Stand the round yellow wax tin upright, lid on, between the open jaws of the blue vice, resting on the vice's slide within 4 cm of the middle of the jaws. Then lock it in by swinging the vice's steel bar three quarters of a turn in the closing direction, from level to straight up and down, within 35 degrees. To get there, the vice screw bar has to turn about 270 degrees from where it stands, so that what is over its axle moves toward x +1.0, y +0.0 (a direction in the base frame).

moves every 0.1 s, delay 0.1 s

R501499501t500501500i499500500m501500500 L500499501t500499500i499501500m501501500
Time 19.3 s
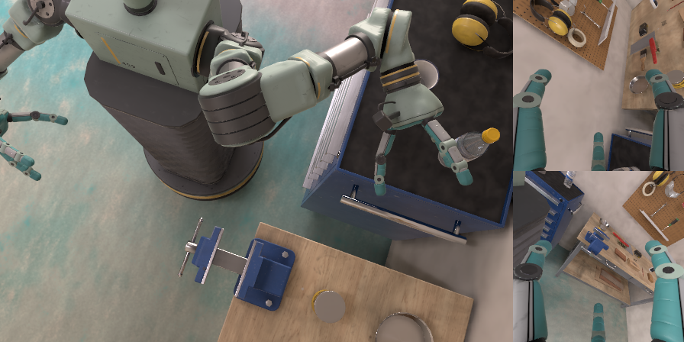C578 R386722303587532462465484408142t500418647i571541647m429541647e315760360 L572672283534528410410538478142t500582647i571459647m429459647e494641301

R506506497502500498500t500509500i492496500m508496500 L498506495502501500500t500495500i496503500m504503500
R515516489505501495500t500512500i490494500m510494500 L494518485504503500500i496502500m504502500
R525528481509501492500t500511500i491494500m509494500 L489532473507505500500t500496500i496502500m504502500
R532537475511501490500t500507499i491495499m509495499 L486542464510507500500t500496500i496502500m504502500
R535541472513501489500t500506500i492495500m508495500 L485548460511508500500i496502500m504502500
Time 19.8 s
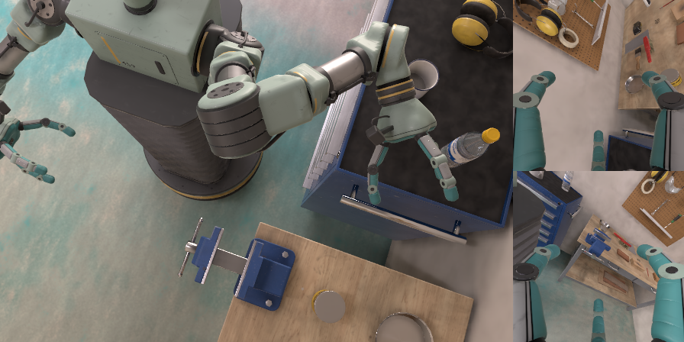C578 R392728299588529463464492407122t500431647i560534647m440534647e319765358 L570679277530533410409539484136t500576647i566462647m434462647e494644298

R537542471513502489500t500505500i497498500m503498500e538537491 L484550460512508500500t500497500
R537542472513502489500t500501500i499499500m501499500e541536492 L484551462511508501500t500499501i497502501m503502501
R538542473513502489500t500504501i487493500m513493500 L484551463511507500500t500491502i487508502m513508502
R537542473513502488500t500501500i498499500m502499500 L484552464511507500500t500498501i496502501m504502501e486545468
R537542472513502488500t500507500i493496500m507496500 L484554464511508500500t500492501i490506501m510506501
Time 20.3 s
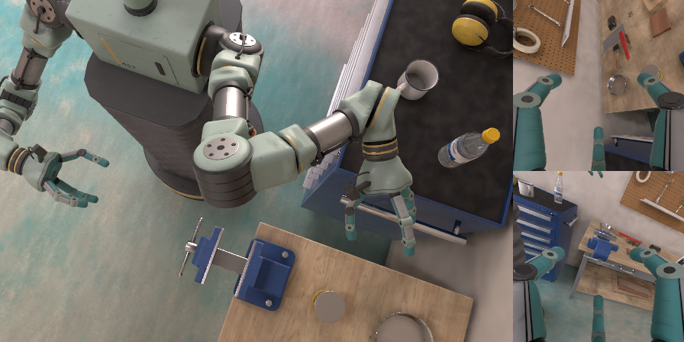C578 R408746286592521467463517409100t500438647i548528647m452528647e335780355 L563701259520548415408540501116t500569648i556468648m444468648e490660283

R537542472513502488500t500501499i505503499m495503499 L484554464511508500500t500504498i507496498m493496498
R537542472513501489500 L484555465511508500500
R538542473513501489500i505503500m495503500 L485555467511507500500
R538541473514502488500e547518493 L485556468510507500500
R539540473514502488500e549515493 L486557470510507501500
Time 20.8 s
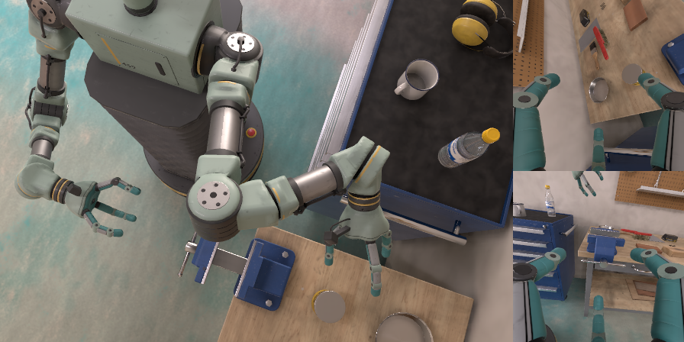C578 R424765274594511469467541415105t500439646i552530647m448530647e353791353 L556726244511562422410539518126t500572647i561465647m439465647e484681271

R539540473513502488500e548512491 L486558471510507500500
R539537475512502490500e544507490 L487557473509507500500
R539535478511502491500e541504489 L487554475508506500500
R535528482508501494500e536501490 L489546480507505500500
R530521487505501496500e529499490 L491536485506504500500
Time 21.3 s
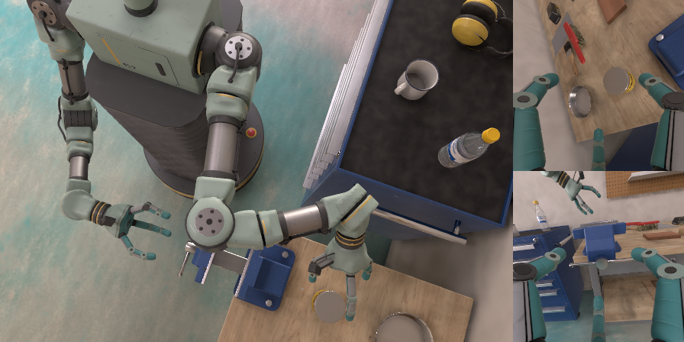C578 R441781262595502468474561426106t500439646i553531647m447531647e373796350 L550752231503572431412534532127t500572646i562464647m438464647e480705265

R520512493503501498500 L494523491
R511505498 L497511496
R503501500
hold
hold
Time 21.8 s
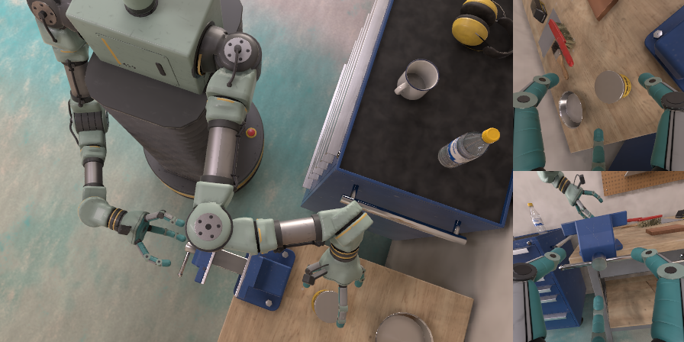C578 R448786259594500467475565428106t500439646i553531647m447531647e381796348 L549760227501575434413533536127t500572646i562464647m438464647e478715265

hold
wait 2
R499497502 L499496503
hold
R498497502 L499496503
hold
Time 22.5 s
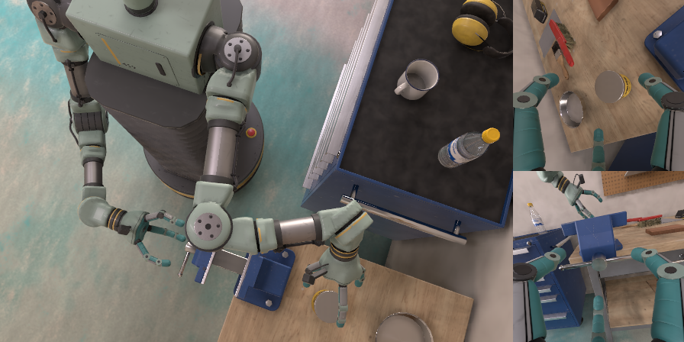C578 R448786259594500467474565428106t500439646i553531647m447531647e381796348 L549760228501575434413533536127t500572646i562464647m438464647e478715265

R499498502
hold
Lt500495500i498501500m502501500
L500506497t500492500i495503500m505503500
L500516490t500494500
L500525485i495503500m505503500e500527501
